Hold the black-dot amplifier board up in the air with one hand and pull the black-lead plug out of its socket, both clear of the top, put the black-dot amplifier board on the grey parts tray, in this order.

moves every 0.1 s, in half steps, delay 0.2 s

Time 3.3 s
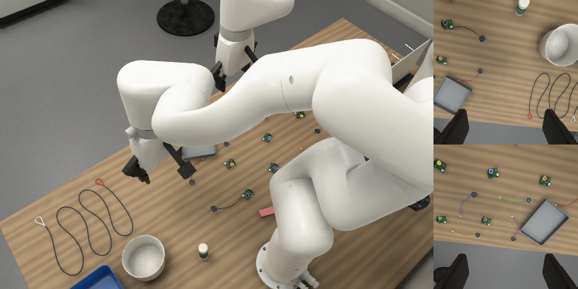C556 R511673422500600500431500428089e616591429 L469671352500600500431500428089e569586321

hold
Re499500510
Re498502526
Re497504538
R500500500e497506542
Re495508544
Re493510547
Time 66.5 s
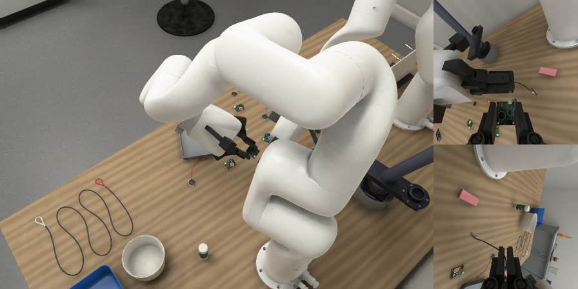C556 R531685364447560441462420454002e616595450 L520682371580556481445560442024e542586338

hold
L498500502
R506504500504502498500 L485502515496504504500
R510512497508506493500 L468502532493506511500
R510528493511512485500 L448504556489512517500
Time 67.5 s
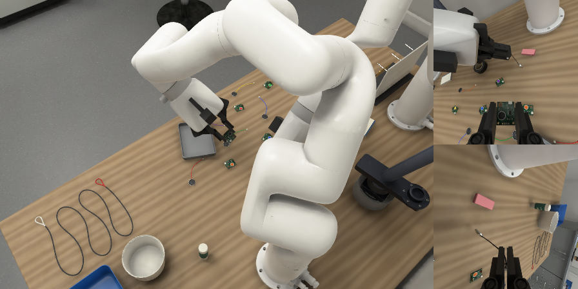C556 R532695363451573453447432450002e617591437 L504684387567566466429543443024e542596356

R488560527522504476500 L448554554480518528500e488572559
R486554531524502474500 L451566544480518528500
R486544531524500472500 L461574539480518528500
R484536533524500472500 L462576535482516525500
R486530531524500472500 L474576526485512519500
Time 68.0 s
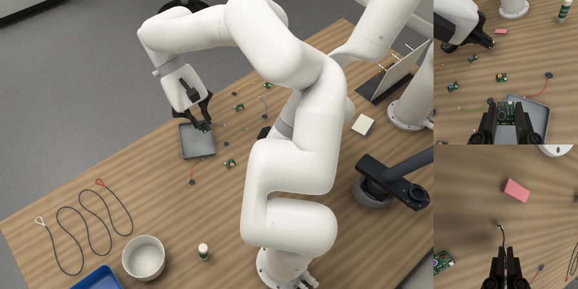C556 R529711368465588469433453442002e614593424 L490695401544571446415515450024e538614373

R490524525524500474500 L483576515491508513500e489546519
R493516517520500478500 L492562505e489522509
R495510510515500485500 L496544502e488506503
L500528502e494502500
L500514500
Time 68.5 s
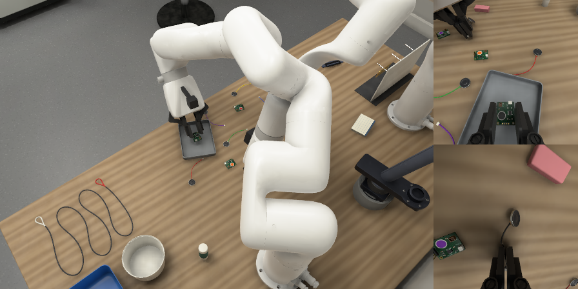C556 R526717374486598488426481435002e611596416 L485713406532570436410500456024e535629380

R500500500
L500502500
hold
hold
hold
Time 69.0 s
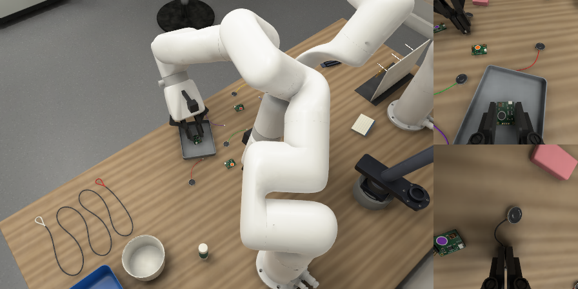C556 R526717375487598489426482435002e610597415 L485715406532570436410500456024e535629380

R500500500500500500510 L500500500500500500516
hold
hold
hold
hold
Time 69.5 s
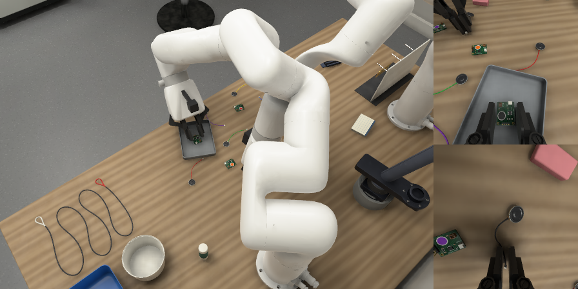C556 R526717375487598488426482435011e610597415 L485715406532570436410500456031e535629380

hold
Le494492496
Le481480491
Le471472486
Le467470482
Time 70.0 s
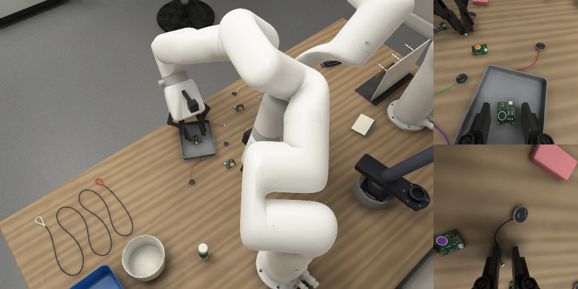C556 R526717374487598488426482435016e610597415 L485715406532570436410500456040e534629380

R500498500 L500490500
R500492500 L500476500
R502480500 L498456504
R502468502 L497436510
R513458513 L489420521
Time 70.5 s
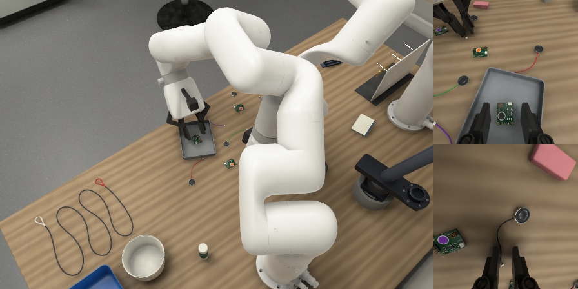C556 R526717375487598488426482435016e611597416 L485713406532570436410500456040e529623377

R526454528 L484416533e467496490
R543454543 L483430535e453504493
R558462558500500498500 L482444527e462514499
R550476550 L493470519
R526488530 L499488508
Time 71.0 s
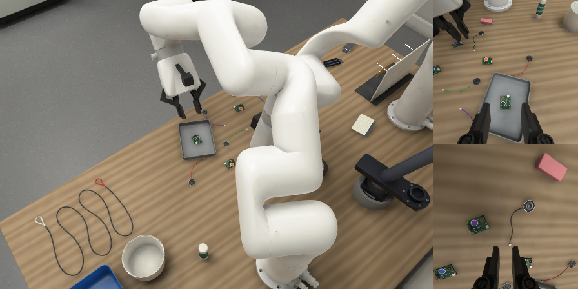C556 R533706381486598488426482435016e620590419 L481694412531571437410500456040e525621375

hold
hold
R498500500 L500502500
hold
hold
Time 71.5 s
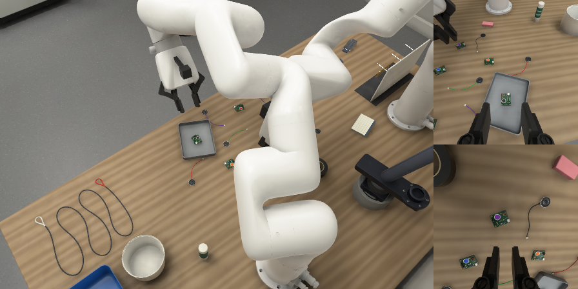C556 R537704386487598488426482435016e627586422 L481691414531570436410500456040e522623375

hold
hold
hold
hold
hold
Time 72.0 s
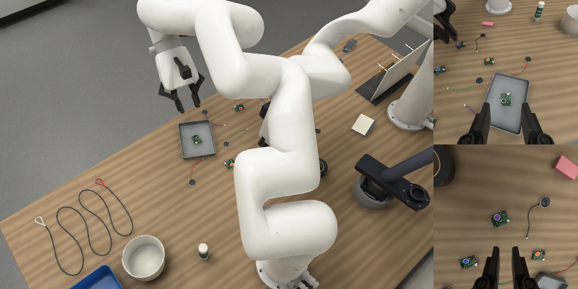C556 R537704386487598488426483435016e627586422 L481692414532570436410500456040e522623375

hold
hold
hold
